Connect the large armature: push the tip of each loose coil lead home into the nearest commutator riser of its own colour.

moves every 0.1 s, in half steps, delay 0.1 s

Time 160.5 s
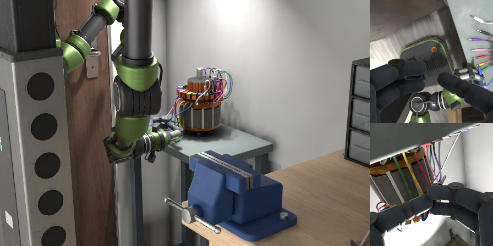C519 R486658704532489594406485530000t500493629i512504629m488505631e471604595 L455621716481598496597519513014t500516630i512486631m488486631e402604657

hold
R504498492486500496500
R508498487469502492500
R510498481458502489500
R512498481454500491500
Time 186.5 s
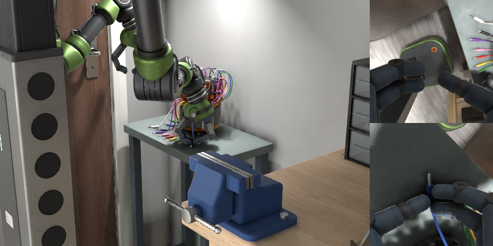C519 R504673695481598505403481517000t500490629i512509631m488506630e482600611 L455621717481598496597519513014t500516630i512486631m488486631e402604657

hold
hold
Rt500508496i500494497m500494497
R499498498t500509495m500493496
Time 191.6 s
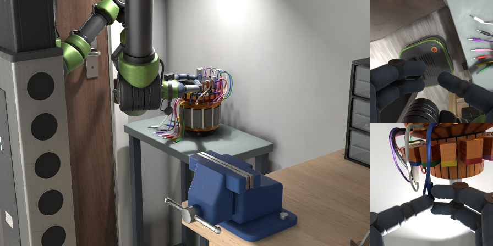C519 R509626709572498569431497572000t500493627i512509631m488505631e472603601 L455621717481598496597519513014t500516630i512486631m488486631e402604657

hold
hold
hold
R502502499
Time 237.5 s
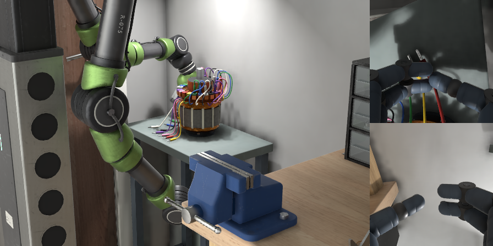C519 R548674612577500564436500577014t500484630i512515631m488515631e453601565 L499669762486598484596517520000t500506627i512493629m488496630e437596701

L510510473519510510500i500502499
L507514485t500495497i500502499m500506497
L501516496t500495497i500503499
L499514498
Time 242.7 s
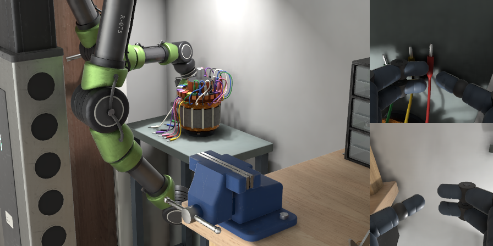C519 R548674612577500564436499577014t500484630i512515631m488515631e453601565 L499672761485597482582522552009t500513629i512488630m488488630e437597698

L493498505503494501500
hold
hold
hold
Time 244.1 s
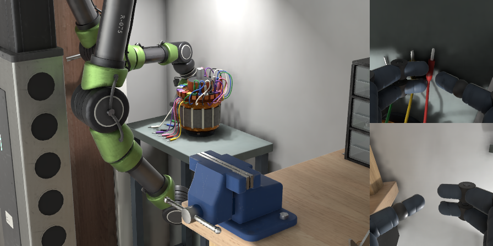C519 R548674612577500564436499577014t500484630i512515631m488515631e453601565 L498672761484597483580522555007t500513629i512489630m488488630e437597698

Lt500495500i500505500m500505500
Lt500501500i500499500m500505500
Lt500501500m500505500
Lm500506500
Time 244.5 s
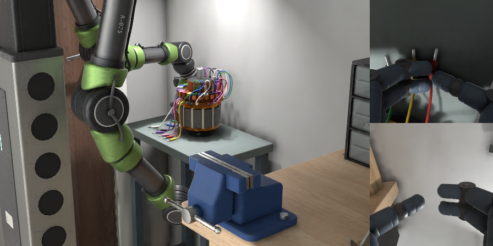C519 R548673612577500564436499577014t500484630i512515631m488515631e453601565 L498672761484597483580523555000t500509630i512492631m488493631e437597697

Lt500499500i500501500m500501500
Lt500497498i500503499m500501498
Lt500495498i500504499m500502498
Lt500496498i500504498
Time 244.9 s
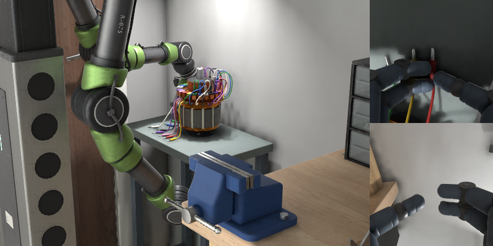C519 R548674612577500564436499577014t500484630i512515631m488515631e453601565 L498672761484597483580523555000t500510630i512491631m488496631e437597697

hold
Lt500498499i500502498m500502498
Li500502499
Lt500499500
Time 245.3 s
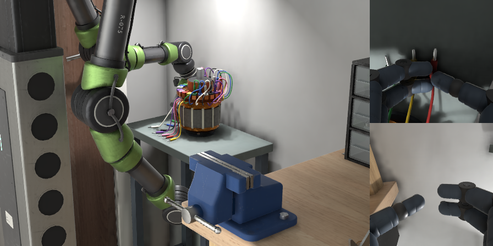C519 R548674612577500564436499577014t500484630i512515631m488515631e453601565 L498672761484597483580523555000t500508628i512492630m488495631e437597697

Lm500502499
hold
Lt500498499i500503499m500503498
hold
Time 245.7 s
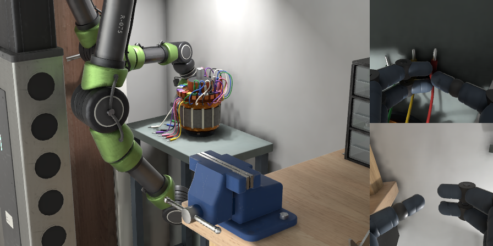C519 R548674612577500564436499577014t500484630i512515631m488515631e453601565 L498672761484597483580523555000t500508629i512492631m488495631e437597697

hold
L498496501
L498488501t500497499i500503498m500504498
L499478498t500497498i500504498
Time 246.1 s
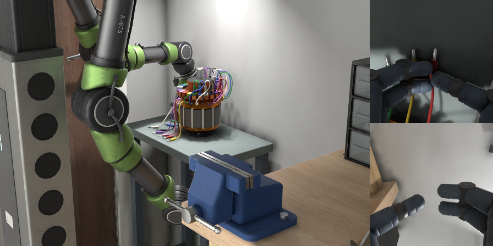C519 R548674612577500564436499577014t500484630i512515631m488515631e453601565 L498672761484597483580523555000t500508628i512492631m488495631e437597697

L499476498t500496498
Lt500495497i500505497m500505497
hold
Lt500494497
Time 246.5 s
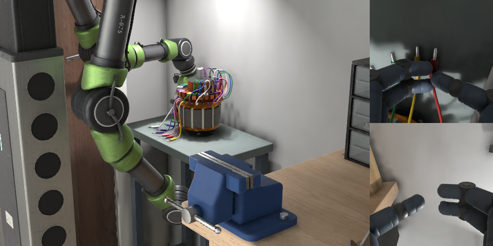C519 R548674612577500564436500577014t500484630i512515631m488515631e453601565 L498669761484597483580522555000t500508628i512492631m488496631e436598697

Lt500494496i500506496m500506496
Lt500493496
L502492493504502488500i500507496m500507496
L505484485512506468500t500492495
L505474479519510451500m500507495
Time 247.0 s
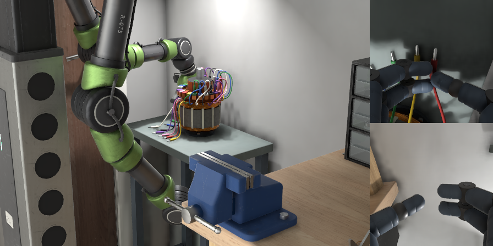C519 R548674612577500564436499577014t500484630i512515631m488515631e453601565 L499669761487598484581519555000t500508628i512492631m488496631e436598696

L503466478524510441500t500491494i500508495m500508495
L498466482529508439500
L493472486532502440500t500490494i500509495
L488478489536492445500t500490493m500509494
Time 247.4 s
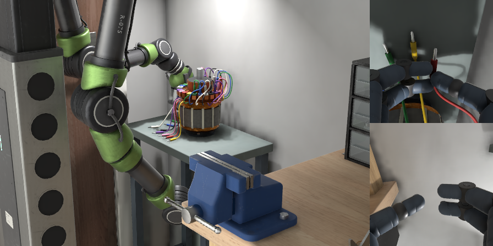C519 R548673612577500564436500577014t500484630i512515631m488515631e453601565 L500663758521598498585483550000t500508628i512492631m488496631e423603684

L483482493537484449500t500489493i500510494
L476480493536476453500
L470476494532472459500t500488492m500510493
L470464487527468467500i500511493
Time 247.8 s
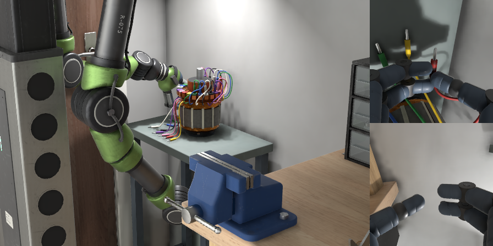C519 R548674612577500564436499577014t500484630i512515631m488515631e453602565 L498660757548585521570449550000t500508628i512492631m488496631e411605669

L477450478522466473500
L484438466511468471500t500487491i500512493m500511493
L488432453494474464500
L488444453474484456500t500486490m500511492
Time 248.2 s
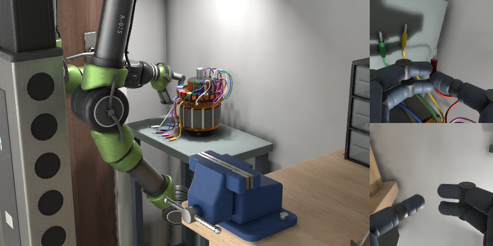C519 R548673612577500564436499577014t500484630i512515631m488515631e453602565 L495652754555574539552433554000t500508628i512492631m488497631e402604658

L490464461462494454500t500486489i500513492m500512492
L488488472455502452500t500485489
L487500481454506453500t500487491i500511493m500510493
L486504484452508453500
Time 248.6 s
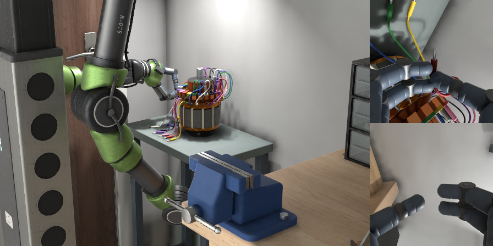C519 R548673612577500564436499577014t500484630i512515631m488515631e453602565 L493645747573563527528436571000t500508628i512492631m488497631e398603651

L484498484452510453500
L486492484452510455500
L486486484452510455500
L489478487451510458500
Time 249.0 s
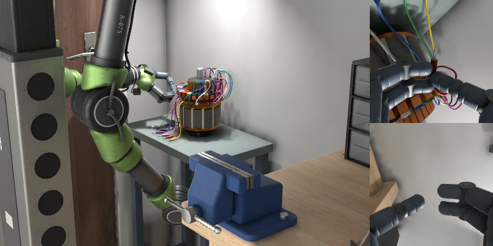C519 R548673612577500564436499577014t500484630i512515631m488515631e453601565 L491645744587548509518451585000t500508628i512492631m488497631e402603650

L493474487449508459500
L501468491447506459500
L509464495447502459500
L522458503447502459500
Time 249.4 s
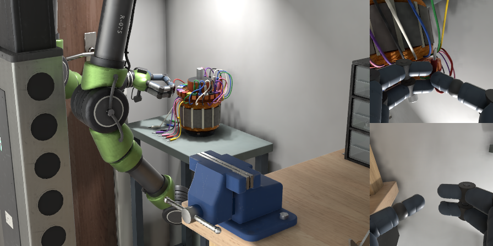C519 R548673612577500564436499577014t500484630i512515631m488515631e453601565 L490640741597524494513474596000t500508628i512492631m488497631e405604652

L538452510447502459500
L559448511453506464500
L582444509462514471500
L578456498485520488500
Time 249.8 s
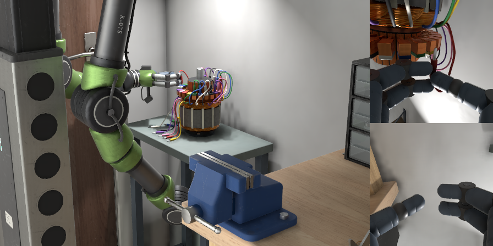C519 R548673612577500564436499577014t500484630i512515631m488515631e453601565 L498630743599495488513505599000t500508628i512492631m488497631e406604657

L555474489514524510500
L526494484526518520500
hold
L500500494509504507500
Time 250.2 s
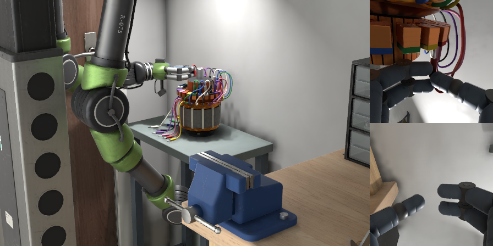C519 R548674612577500564436500577014t500484630i512515631m488515631e453601565 L507626741597498476524503597000t500508628i512493631m488497631e408605664

Lt500492495i500507497m500509495
Lm500509495
Lt500492495i500508497
Li500508496m500507495
